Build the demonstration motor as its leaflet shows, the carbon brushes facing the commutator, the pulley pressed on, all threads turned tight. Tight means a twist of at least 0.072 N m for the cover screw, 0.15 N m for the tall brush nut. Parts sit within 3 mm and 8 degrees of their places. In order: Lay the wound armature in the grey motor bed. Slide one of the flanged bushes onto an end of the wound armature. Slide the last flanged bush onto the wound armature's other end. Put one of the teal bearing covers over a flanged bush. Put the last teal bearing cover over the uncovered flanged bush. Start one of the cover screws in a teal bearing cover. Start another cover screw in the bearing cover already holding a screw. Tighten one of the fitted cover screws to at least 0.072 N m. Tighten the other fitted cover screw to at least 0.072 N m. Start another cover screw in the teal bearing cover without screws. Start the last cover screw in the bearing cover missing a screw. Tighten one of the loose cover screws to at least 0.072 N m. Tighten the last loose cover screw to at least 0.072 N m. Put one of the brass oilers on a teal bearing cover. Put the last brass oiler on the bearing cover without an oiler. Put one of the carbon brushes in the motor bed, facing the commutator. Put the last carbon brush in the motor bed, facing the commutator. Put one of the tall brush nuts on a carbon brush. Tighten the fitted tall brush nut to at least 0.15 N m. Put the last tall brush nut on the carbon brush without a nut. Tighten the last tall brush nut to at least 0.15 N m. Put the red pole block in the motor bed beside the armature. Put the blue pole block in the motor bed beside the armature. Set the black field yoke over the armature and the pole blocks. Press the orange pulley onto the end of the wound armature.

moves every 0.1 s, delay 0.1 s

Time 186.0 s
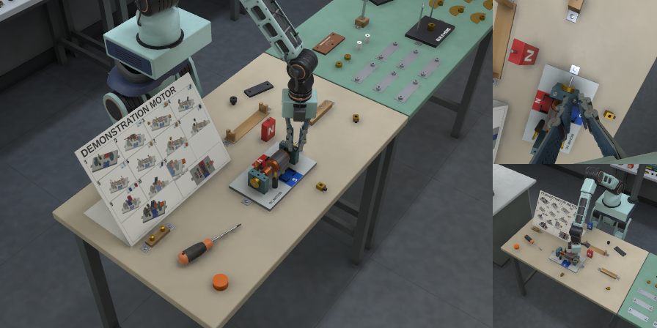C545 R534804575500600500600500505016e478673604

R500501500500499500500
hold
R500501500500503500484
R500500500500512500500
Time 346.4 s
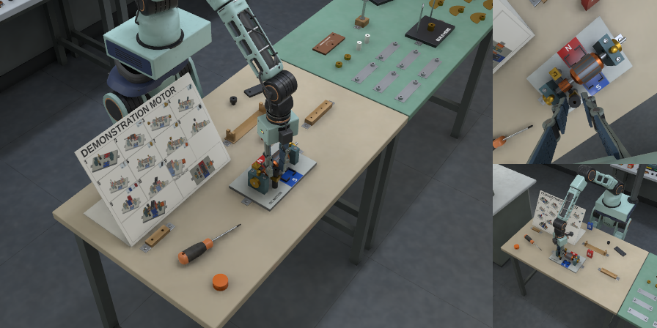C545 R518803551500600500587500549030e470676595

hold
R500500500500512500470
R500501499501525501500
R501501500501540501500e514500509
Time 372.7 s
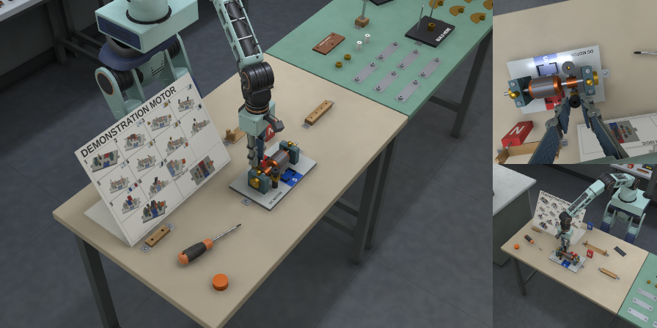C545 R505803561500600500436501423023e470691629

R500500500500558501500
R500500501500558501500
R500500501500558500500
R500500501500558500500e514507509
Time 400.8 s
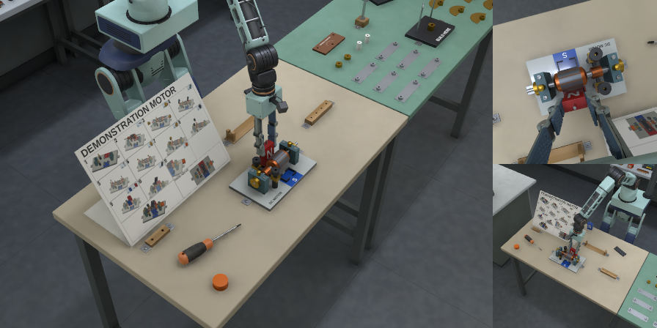C545 R513805575505599490438495422044e473680640

R501503498506500503500
R501503497506499502500
R501504497506499502500
R500505498504500501500
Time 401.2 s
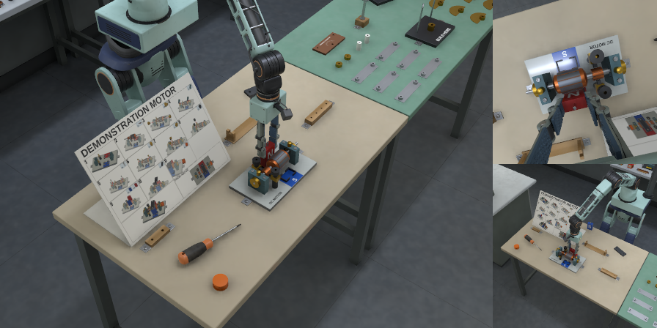C545 R513805573500600499438500421044e474687636

R500505499502500501500
hold
hold
R499499500500500500514
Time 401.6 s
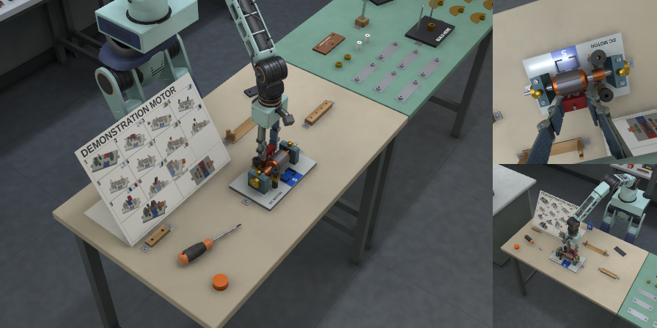C545 R513807573499600501438500421044e475689635

R499501500
hold
R500501500
hold
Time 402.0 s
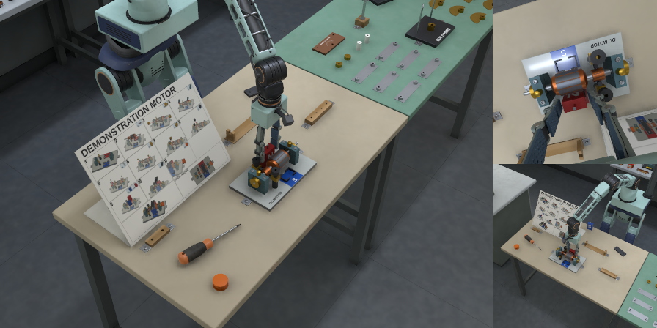C545 R513807573500600501438500421058e474689635

R500492500
R500481500
R500466500
R499454500
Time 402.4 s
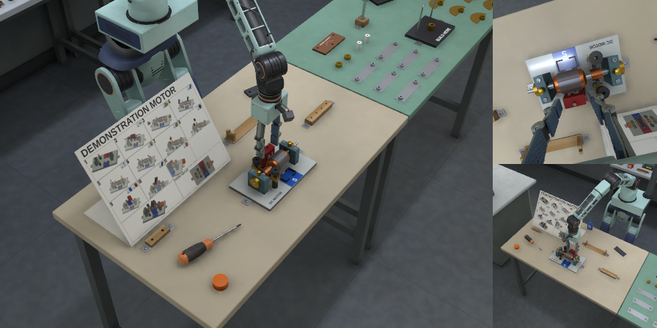C545 R513799573500600501438500421058e473685637

R498445501
R496441503500499500500
R492437505
R488439508501499500500
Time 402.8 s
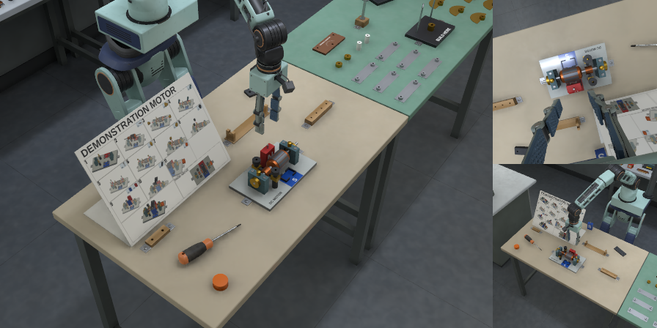C545 R512776574500600500439500421058e469675641

R484441511501499500500
R478444514501498501500
R471449519
R463455523501499500500
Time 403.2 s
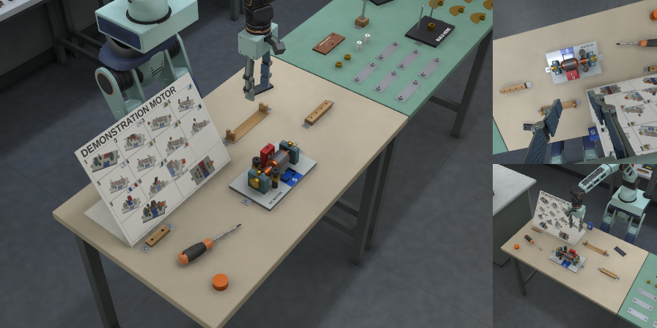C545 R502748580500600500441500420058e456658652

R457466527500498500500
R451475530
R449486533501499501500
R447497533501499501500
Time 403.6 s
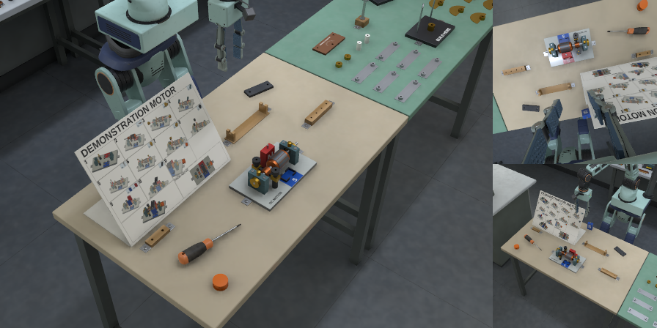C545 R484737591501600499442500418058e444648664

R446508533501498501500
R449516532
R452528530501499501500
R459537526501498501500
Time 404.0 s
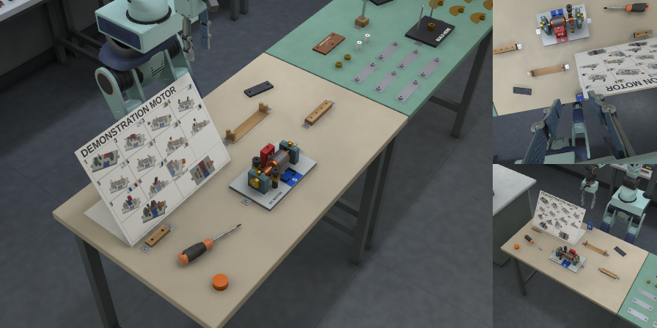C545 R461742606501600500444500417058e428641679

R466546521
R473553517501499501500
R479558513501499501500
R485559509500499501500
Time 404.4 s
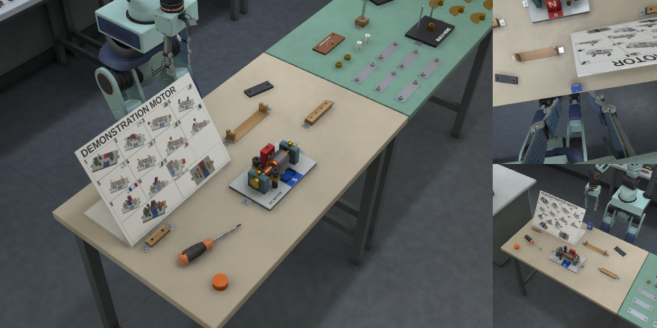C545 R447763615500600501446501416058e424640681

R490558506500499500500
R495554504500499500500
R497545502
R498535502e517513473
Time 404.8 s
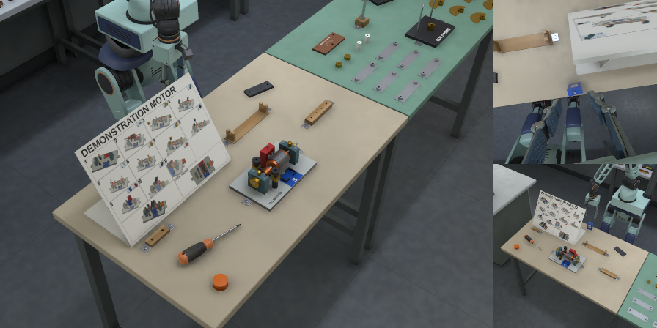C545 R444788617500600502447501415058e434644666

R499520501e511509484
R500509500
hold
hold
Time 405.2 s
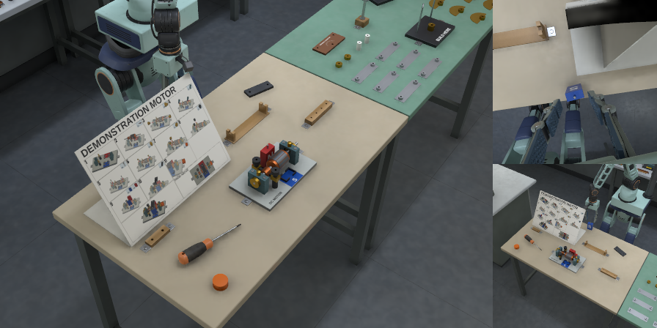C545 R443796617500600501447501415058e439648658

R500502500
R500510502500499500500
R499518502500498500500
R499524501499498500500
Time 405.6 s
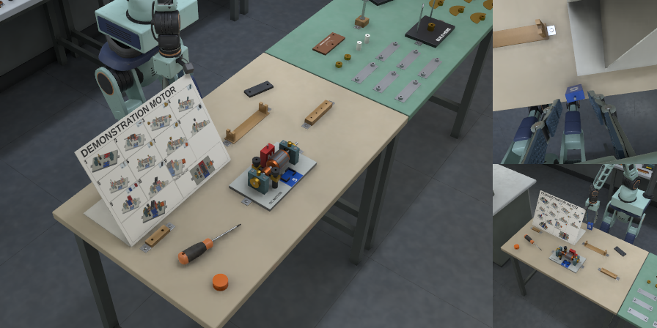C545 R443799618500600501448501415058e439649656

R500525501
R500521501
R500514500
R500507500
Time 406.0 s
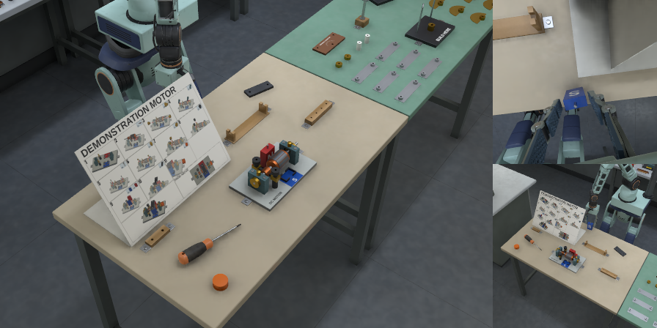C545 R443809618500600500449500414058e441655647

hold
hold
hold
R500500499500500500460
R500500500500500500460
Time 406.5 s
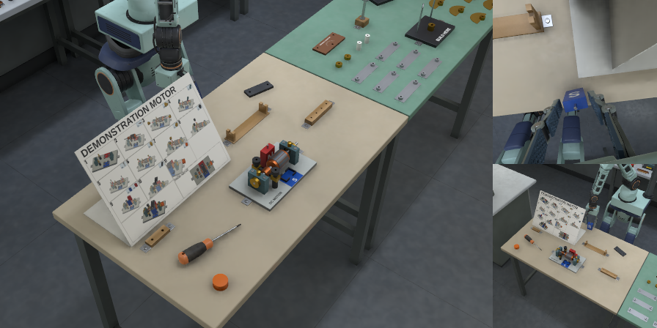C545 R443810618500600500449500414058e441656645

R500500500500500500460
R500500500500500500460
R500500500501500500460
R500500500501500500490
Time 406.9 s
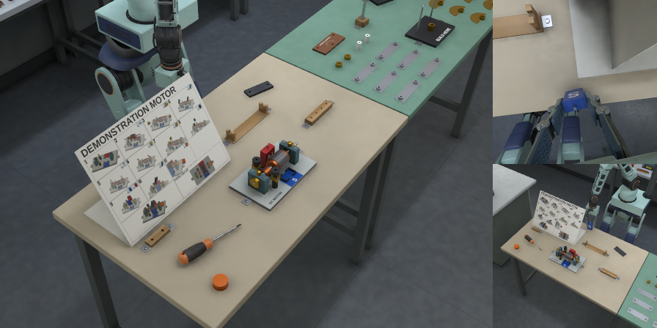C545 R443810618500600500449500414044e441656645

R500494500500500500490
R501483499500500500490
R502469498
R502458498
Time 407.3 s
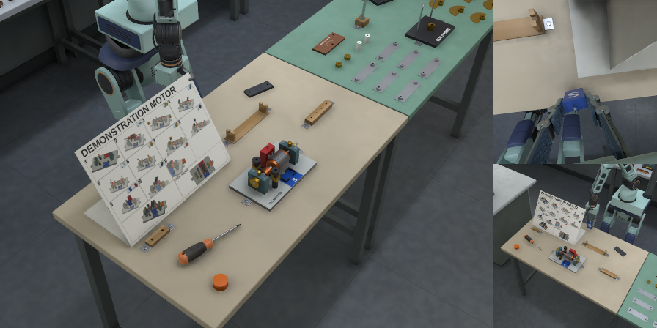C545 R443805618500600501449501414044e441654648

R503449499500501500500
R504443499
R507441499500501500500
R509440498500501500500
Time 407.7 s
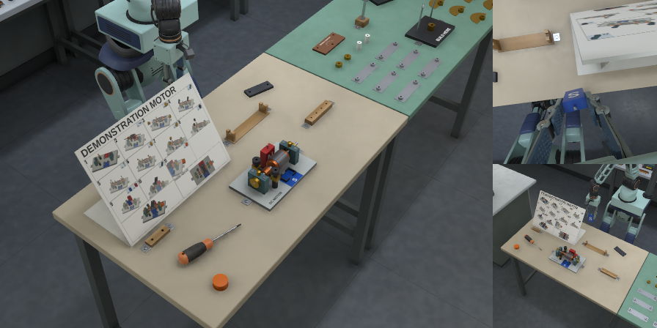C545 R445782618500600501448501414044e435644667

R513441498500501500500
R517442497500502500500
R522445496
R527448494500501500500
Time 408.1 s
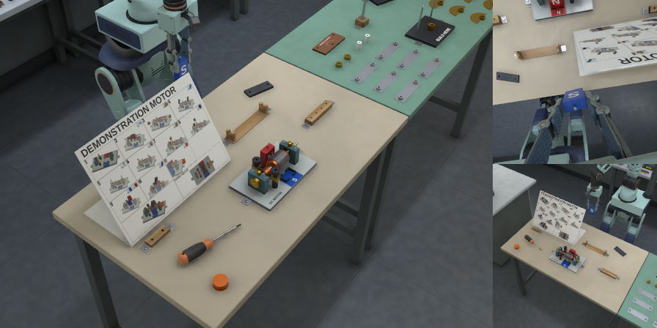C545 R451757616499600501446500416044e423640683

R534452493500502499500
R541458492
R548466491500501500500
R553476489500502500500
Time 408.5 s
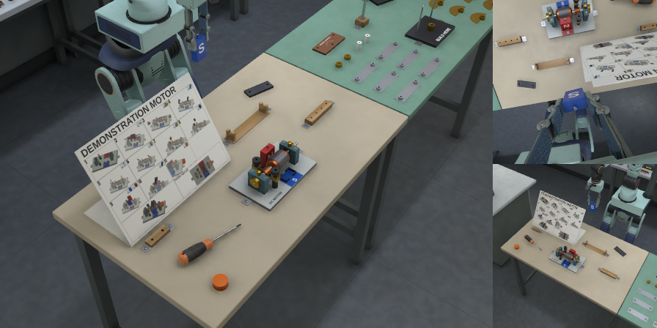C545 R467737613500600501444501417044e423639684

R556486488
R556495489499501499500
R557503489499502499500
R556510489
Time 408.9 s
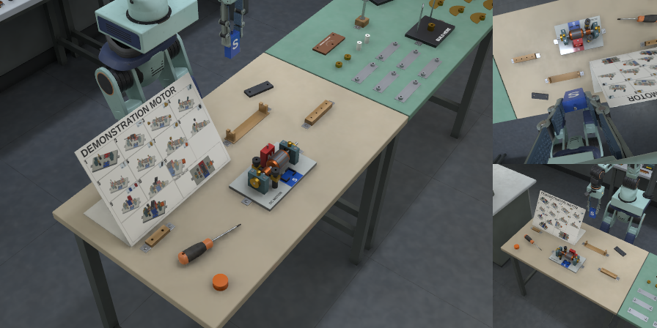C545 R491733608499600501442500418044e437642676

R555519489499501499500
R549528490499502499500
R543537491
R535544492500501499500
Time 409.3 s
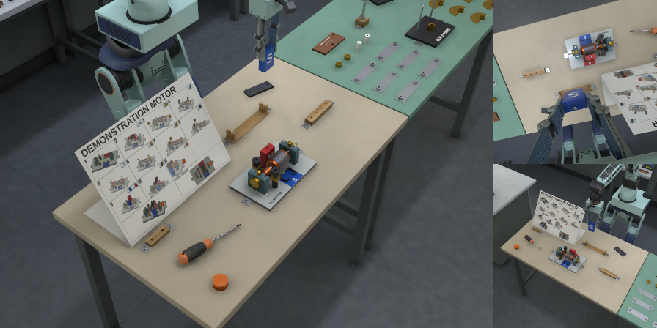C545 R514743604499600501440500420044e454651666

R527549494500501499500
R519553496499501499500
R513553497499501499500
R507549498e518519493
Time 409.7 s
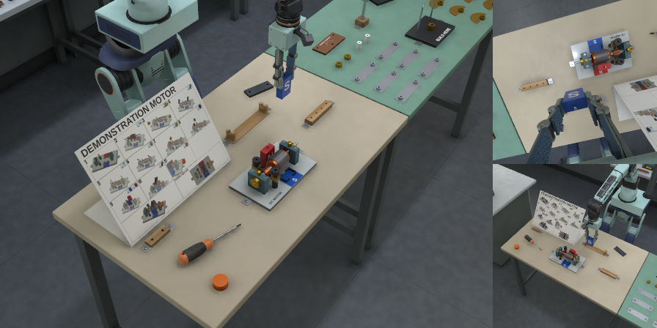C545 R526766601499600501439500421044e467662658

R503542499e515516494
R500531499499501500500
R499519500
R499508500
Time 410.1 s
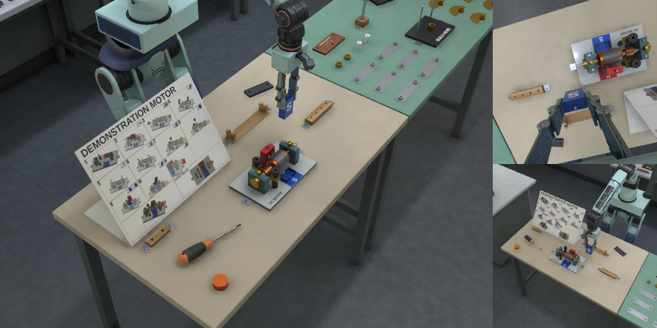C545 R527783601499600500438500422044e474669655

hold
hold
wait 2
B501498500
B506493500
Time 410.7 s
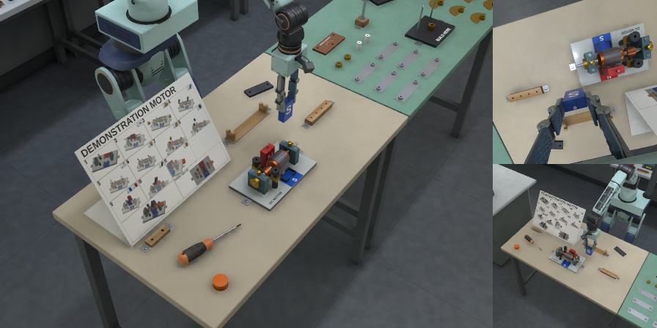C545 R527784601500600500438500422044e474670654

B512486500
B518479500
R500499499501500500500 B523474500
B526470500
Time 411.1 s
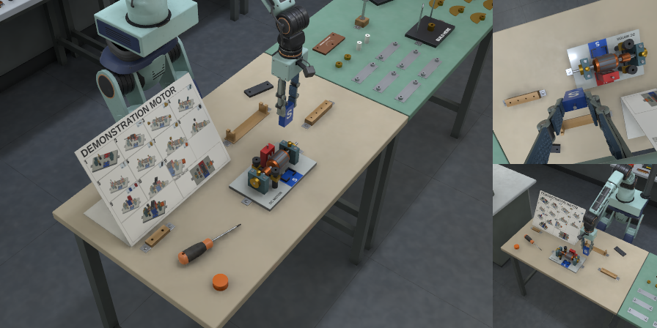C545 R527784594499600500438500422044e475670648

R500499500 B527468500
B528467500
B526470500
B523473500
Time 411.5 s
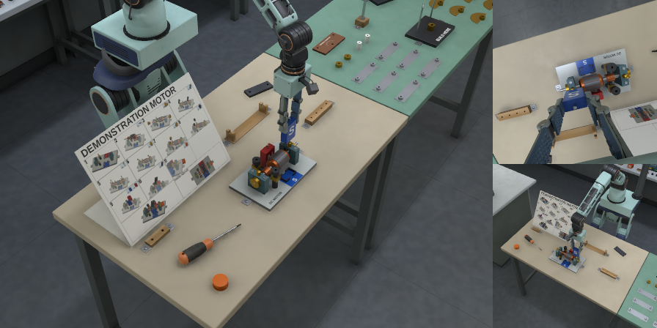C545 R528784575500600501438500422044e475670629

B520477500
B515483500
B509490500
hold
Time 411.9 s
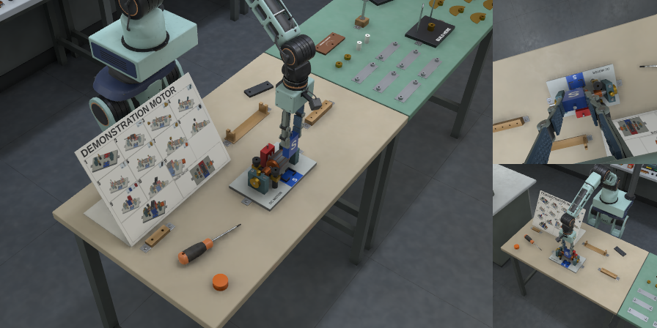C545 R529784561500600501438501422044e476670615

hold
hold
hold
hold
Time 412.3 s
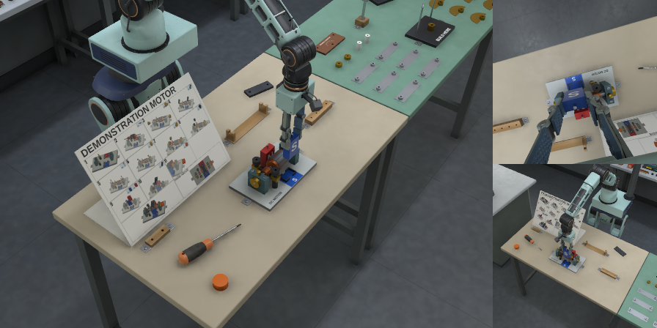C545 R529784561500600501438500422044e476670614

R499509500
R499520500
R499530500
R500532499
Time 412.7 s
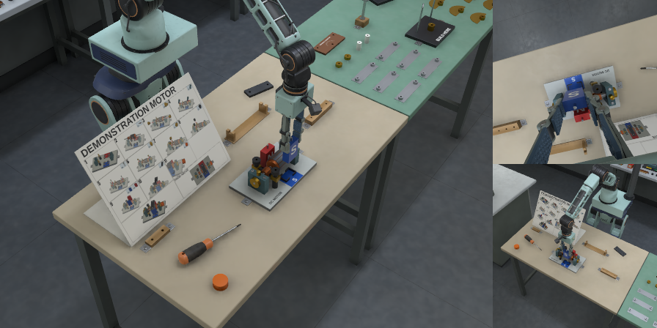C545 R529789561499600501438500422044e477672613

R499528500
R500520500
R500511501
R500503500
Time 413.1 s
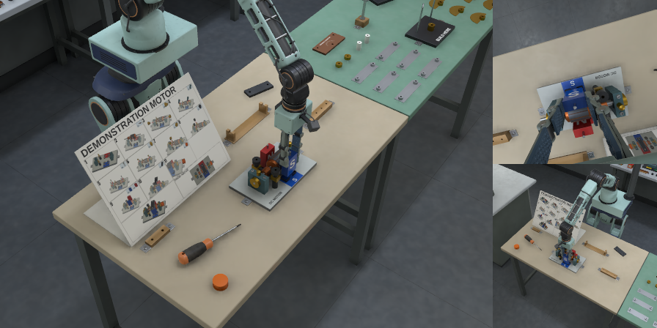C545 R529802560499600501438500422044e481678610

R500499500
hold
hold
R500497501500500503500
R501496502502500508500
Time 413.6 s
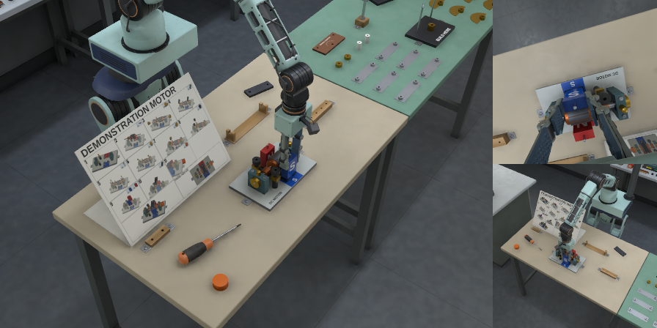C545 R529803560500600501438500422044e481679609

R502497502502500510500
R502501500
R502502500500500502500
R503500501
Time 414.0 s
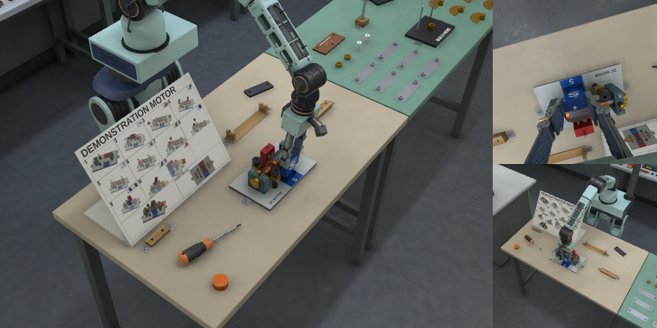C545 R530803561489599503438495422044e486684610

R504499501
R502500501499500498500
R500501501500500497500
R498501501500500495500
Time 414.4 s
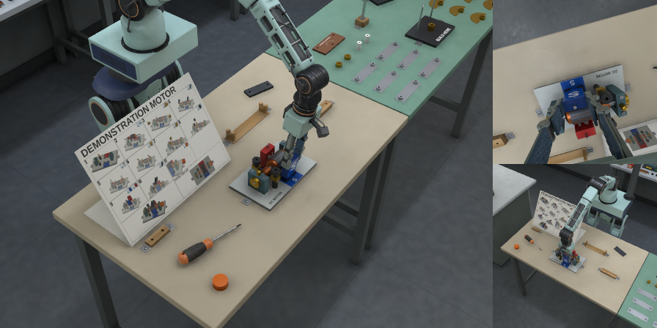C545 R530804561488599502438494422044e487685610

R497501501500500494500
R496500501499500494500
R496500501499500495500
R497501501500500497500
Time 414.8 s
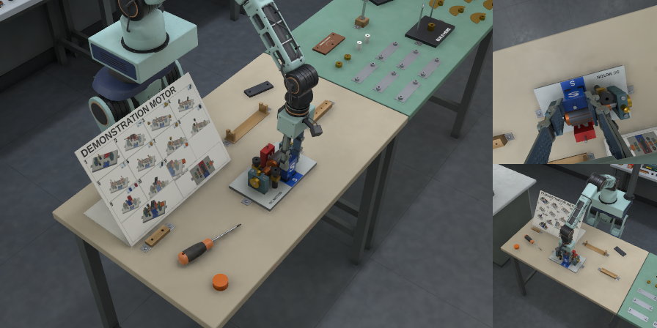C545 R529805561496600501438498422044e483681610

R498501500500500498500
R499501500
hold
hold
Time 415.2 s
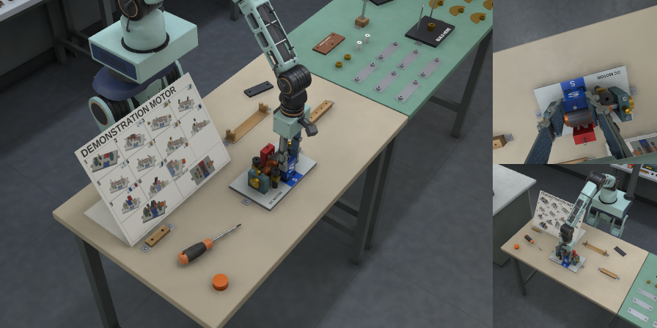C545 R528806561500600500438500422044e482679609

R499500500500500501510
hold
hold
hold
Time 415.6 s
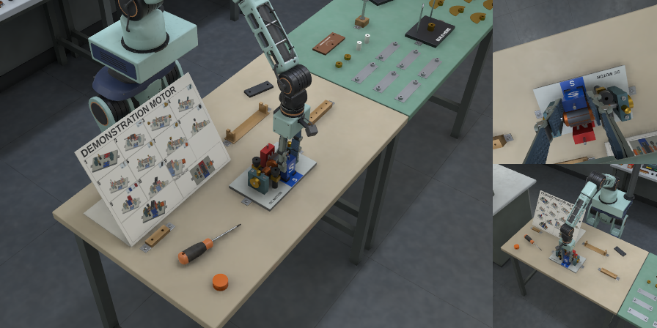C545 R528806561500600500438500422054e482680609

hold
R500493501
R500482501
R499471506500499500500
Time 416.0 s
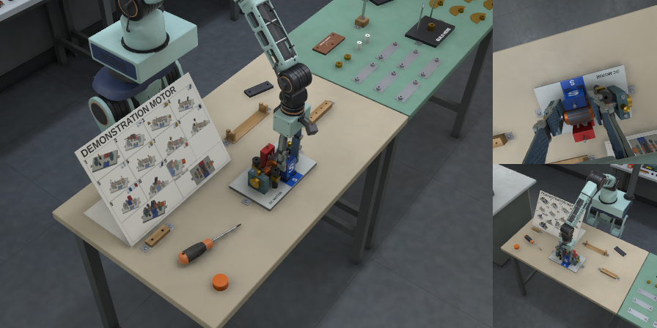C545 R528804561499600500438500422054e481679610

R498465513500496500500
R495475530500491500500
R491493547501487500500
R490505556501484500500
